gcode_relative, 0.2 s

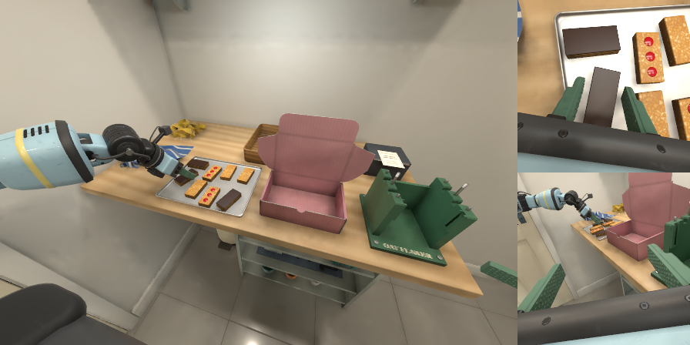R 362 -242 143, 41 91 -7, 91 -41 1, 110. L 591 395 29, 54 -20 -82, -34 -94 0, 50. Base. Head 17 39. Camera 225 25 405, 74 22 -63, 29 -96 0

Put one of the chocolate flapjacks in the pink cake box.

T2 G91 G1 X3.6 Y-1.1 Z-5.7
